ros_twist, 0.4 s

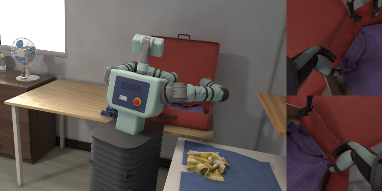R 677 -184 125, 14 4 -99, 89 43 14, 31, tips 13 17 104, 18 61 105, 3 61 105. L 624 -12 126, 14 4 -99, -99 1 -13, 32, tips 13 -17 105, 18 -61 105, 3 -62 105. Base. Camera -1227 -769 748, 82 47 -31, 52 -85 8

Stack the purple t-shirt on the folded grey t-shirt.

right_twist: {linear: {x: -0.087, y: 0.004, z: -0.019}, angular: {x: -0.03, y: -0.01, z: 0.19}}
right_gripper: {position: 0.013}
right_thumb: {thumb_x: 0.000, thumb_y: 0.018, thumb_z: 0.000}
right_index: {index_x: 0.000, index_y: -0.014, index_z: 0.000}
right_middle: {middle_x: 0.000, middle_y: -0.017, middle_z: 0.000}
left_twist: {linear: {x: -0.066, y: -0.069, z: -0.019}, angular: {x: 0.03, y: 0.01, z: -0.25}}
left_gripper: {position: 0.015}
left_thumb: {thumb_x: 0.000, thumb_y: -0.012, thumb_z: 0.000}
left_index: {index_x: 0.000, index_y: 0.014, index_z: 0.000}
left_middle: {middle_x: 0.000, middle_y: 0.016, middle_z: 0.000}
cmd_vel: {linear: {x: 0.000, y: 0.000}, angular: {z: 0.000}}
